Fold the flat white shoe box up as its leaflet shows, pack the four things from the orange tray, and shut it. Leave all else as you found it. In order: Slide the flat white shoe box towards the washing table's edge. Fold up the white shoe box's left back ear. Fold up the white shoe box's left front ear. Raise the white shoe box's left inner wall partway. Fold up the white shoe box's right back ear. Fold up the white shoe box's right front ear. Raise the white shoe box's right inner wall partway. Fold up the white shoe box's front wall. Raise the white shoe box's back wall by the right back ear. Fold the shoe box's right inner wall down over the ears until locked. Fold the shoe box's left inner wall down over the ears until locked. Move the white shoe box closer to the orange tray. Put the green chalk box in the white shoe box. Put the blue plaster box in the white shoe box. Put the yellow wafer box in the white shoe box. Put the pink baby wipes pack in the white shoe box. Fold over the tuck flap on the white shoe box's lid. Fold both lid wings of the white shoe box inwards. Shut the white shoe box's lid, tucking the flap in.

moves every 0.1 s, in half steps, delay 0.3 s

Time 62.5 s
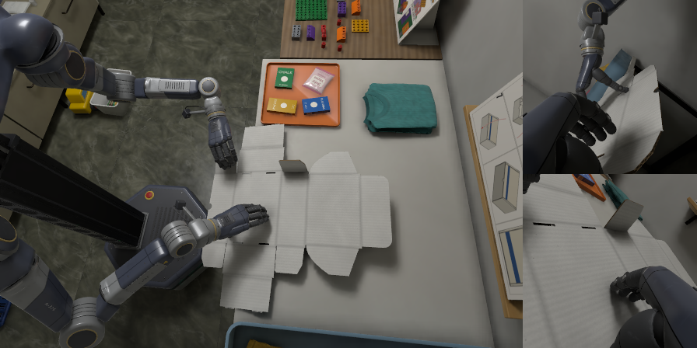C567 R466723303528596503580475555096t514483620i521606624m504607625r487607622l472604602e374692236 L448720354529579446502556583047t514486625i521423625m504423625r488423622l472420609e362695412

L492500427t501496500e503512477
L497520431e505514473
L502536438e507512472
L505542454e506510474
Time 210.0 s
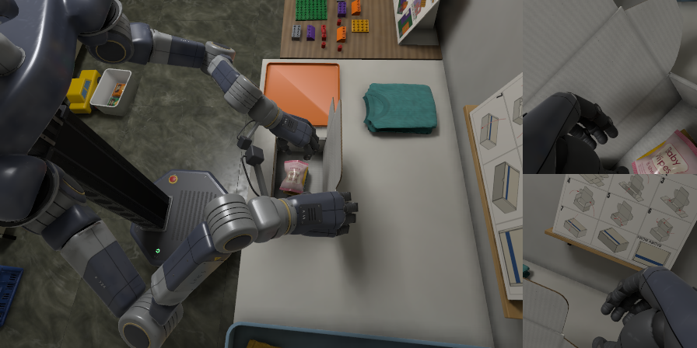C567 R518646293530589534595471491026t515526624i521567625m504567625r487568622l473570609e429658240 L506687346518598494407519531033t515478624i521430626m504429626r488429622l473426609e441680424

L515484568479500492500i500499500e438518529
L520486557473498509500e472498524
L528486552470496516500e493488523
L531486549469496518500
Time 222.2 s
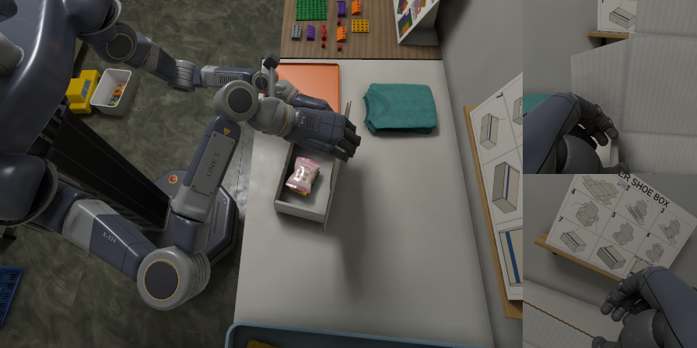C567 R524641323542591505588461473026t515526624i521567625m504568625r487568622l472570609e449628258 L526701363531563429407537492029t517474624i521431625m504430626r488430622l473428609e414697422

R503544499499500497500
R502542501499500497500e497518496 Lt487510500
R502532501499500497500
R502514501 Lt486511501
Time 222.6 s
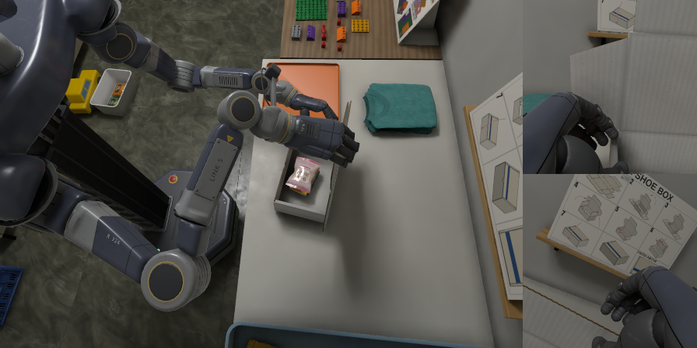C567 R525649323544590505587459473026t515526624i521567625m504568625r487568622l472570609e449634257 L526701363531563429408537492028t517473623i521431625m504430626r488430622l473428609e414697422

hold
Lt486511500
Rt500504500i500496500m500495500r500494500l500495500 Lt485512500
hold
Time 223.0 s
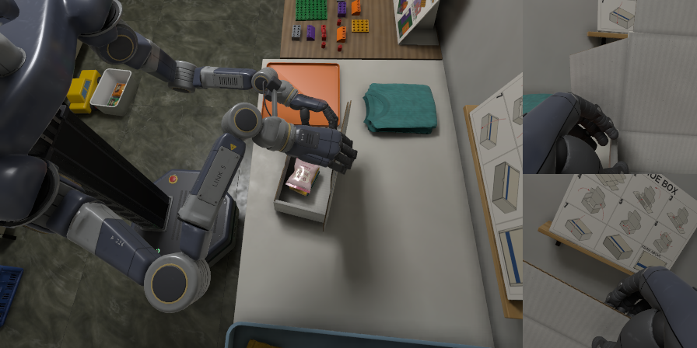C567 R526655323545589504587458473026t515526624i521567625m504568625r487568622l472570609e448636257 L526701363531563429407537492028t517474624i521431625m504430626r488430622l473428609e414698422

Rt500504500i500496500m500495500r500494500l500494500 Lt485512499
Rt500504500i500496500m500495500r500494500l500494500
Ri500496500m500495500r500494500l500494500 Lt485512499
Rt500503500i500496500m500495500r500494499l500494500
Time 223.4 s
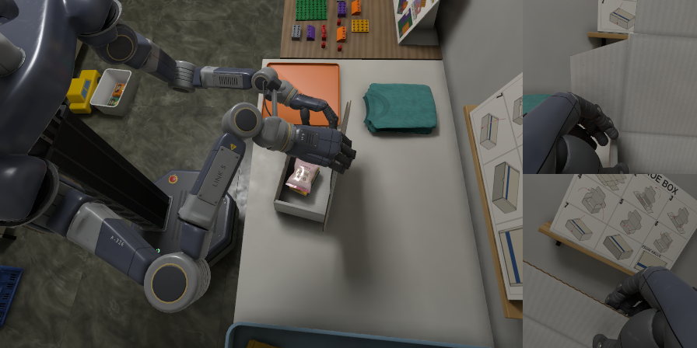C567 R525655323545589505587458473018t515530624i521563625m504563625r487562622l472565609e448636257 L526701363531563429408537492029t516474625i521431625m504430626r488430622l473428609e414698422

Rt500504500i500496500m500495500r500494499l500494500 Lt485513499
Ri500496500m500495500r500494500l500494500
Rt499504500i500495500m500495500l500495500
Rt499504500i500495500m500495500
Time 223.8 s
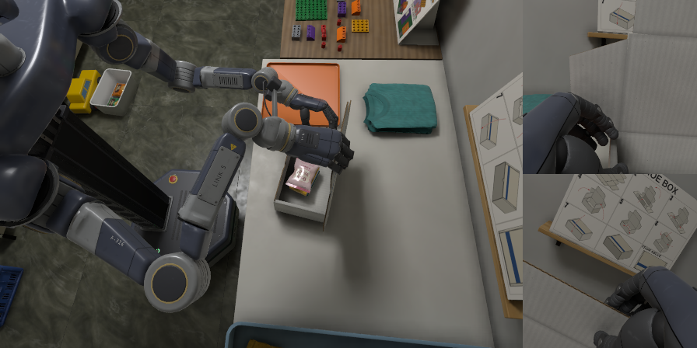C567 R525655323545589505587458473007t516535624i521558625m504556625r487554621l472557610e448636257 L526701363531563429408537492029t515474624i521431625m504430626r488430622l473428609e414698422

Rt500499500i500495500 Lt485514500
Rt500503499i500499499m500500499r500498499l501498499
Rt501508498i500498499m501499499
Rt501514496i499497498m501498499r501498499 Lt485512499
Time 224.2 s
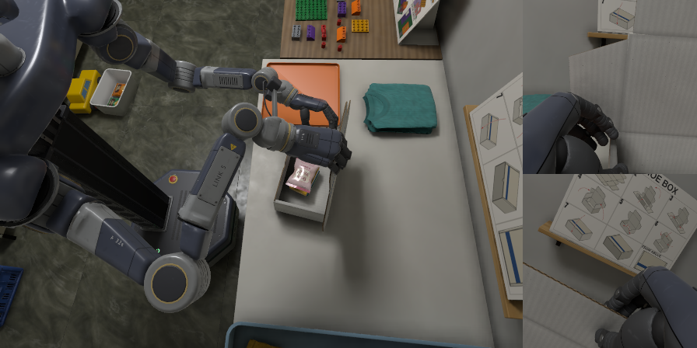C567 R525655323545589505587458473002t515535625i521552626m504551626r487551622l472554610e448636257 L526701363531563429408537492029t515475624i521431625m504430626r488430622l473428609e414698422

R500502500496500494500i499495498m500497499r501498499
R501506498494500481500t500513496i499494498m500496499 L498510504503500499500t488506498
R501512498492502471500m500496498 Lt489505498
R496518498492502471500 Lt490504498
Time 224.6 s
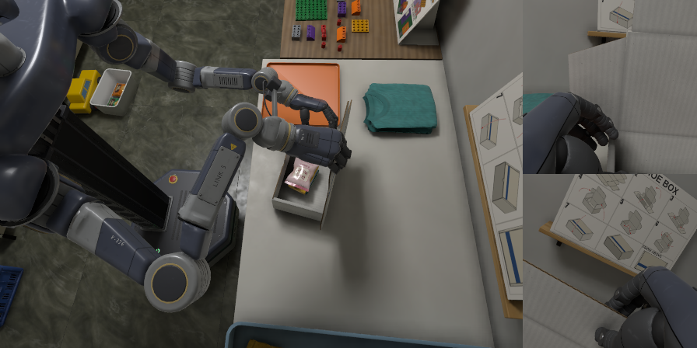C567 R526655323546588504586456474000t516537624i521552625m504551625r488551622l472553609e448636257 L526701363531563429407537492036t512481625i521431625m504430626r488430622l473428609e414698422

R493524501492502471500 Lt490504498
R490530502490502470500e494528499 Lt490504499
R487540503490502470500e495528502 Lt491504499
R485548504492502471500e496534504 Lt491503499
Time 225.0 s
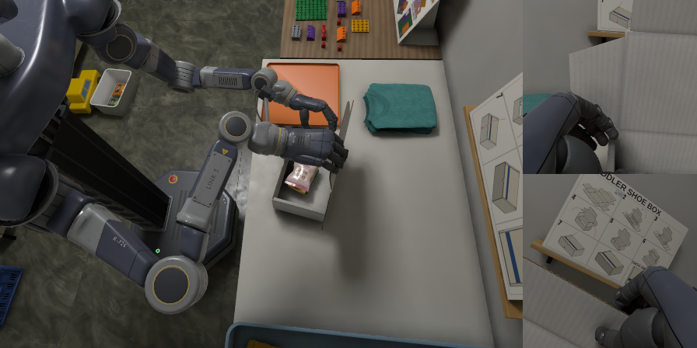C567 R525656323565576499574437478000t516538624i521553625m504551625r488551622l472554610e447640255 L526701363532564430407537492033t513479625i521431625m504430626r488430622l473428609e414698422

R485550504496502482500t499504499i500496499m500497499r500498499l500498499e496534507 Lt492502499
R487542504501502498500t500499501i500499500m500499500r500499500l500499500 L503508504
R489538504504502511500t500497501i500501500m500501500r500501500l500501500 Lt492502499
R488530505504502513500t500497500i500503500m500502500r500502500l500503500 Lt493502499
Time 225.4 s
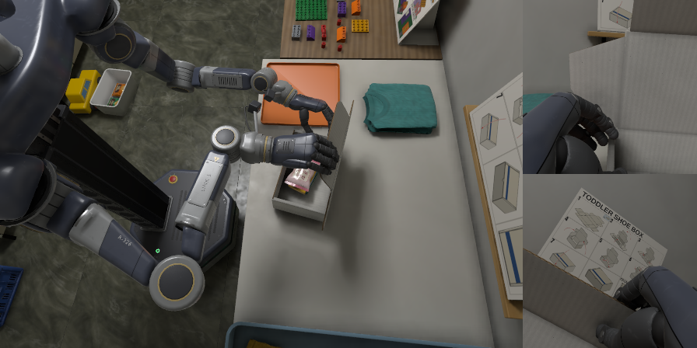C567 R522661324578562495560422482000t516540624i521554626m504553626r487553622l472555610e446646256 L526701363531564430407537492032t513478624i521431625m504430626r488430622l473428609e414697422

R487524504504500513500t500497499i500505499m500504499r500504500l500504500 Lt493501499
R488522505506500514500t500492499i500509499m500510499r501507499l500508500 Lt493500500
R492522503506502514500t499487500i500513500m500511499r501512500l500514500
R494526504505500516500t499490500m500512500r500509499l501512499 Lt493499500
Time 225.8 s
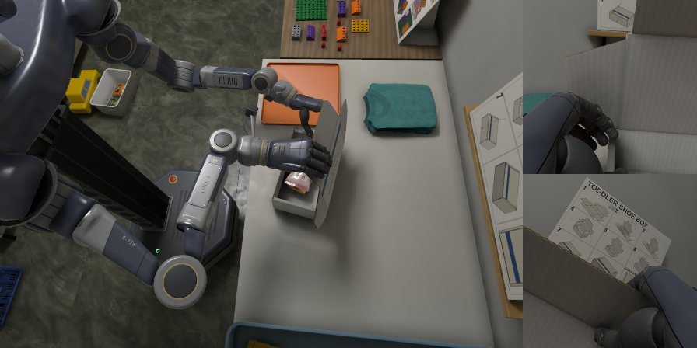C567 R519668325572570496568429480006t516535624i521557625m504555625r487555622l472558610e445648256 L526702363531564430407537492033t514478624i521431625m504430626r488430622l473428609e414697422

R496524503504500513500r500506499l500513498e500500500
R502520501m500504500r499507499l502509498 Lt494499499
Rm500502500r500506499
Rl501504499 Lt494499499
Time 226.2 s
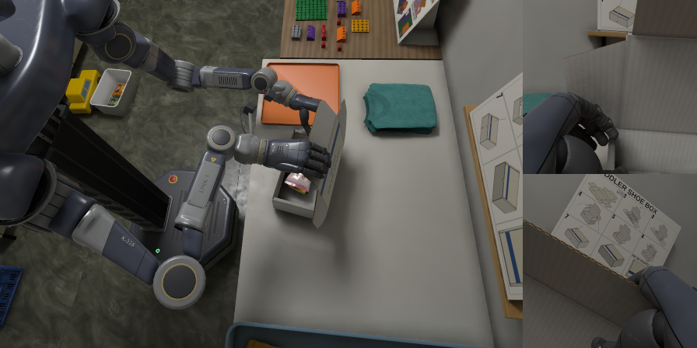C567 R516670326565576497573436478029t515525624i521569625m504569625r488567622l472572609e446648256 L526702363531564430407537492032t514477625i521431625m504430626r488430622l473428609e414697422

R504516500r500500501l502500500
R504514500m501499500r500498501 Lt494499499
R501502503503500499500i500498499r500497501l501498501 Lt495499499
R498484508502500496500t500501500m501500500l498500501
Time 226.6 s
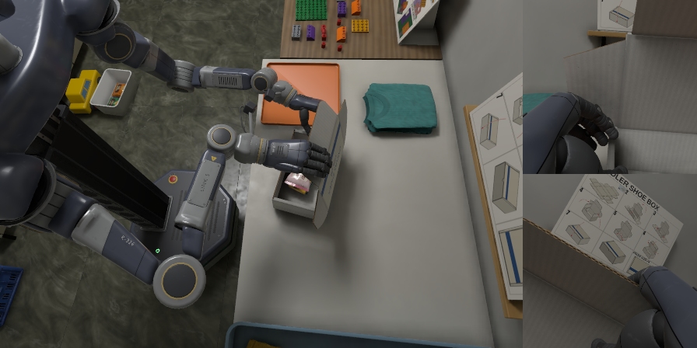C567 R516670326565576497574436478032t515524624i521571626m504571625r488572622l474579607e446648257 L526702363531564430407537492031t514477624i521431625m504430626r488430622l473428609e414697422

R496470512501500494500t500503500i500499500m500501500r500494500l498499501
R493464514500502491500i500502500
R494464508498502490500t500503500e509484509
R496470503497500492500t500503500i500501500 Lt494499500
R500476500497500492500t500504499i500497500m500499500l500499500
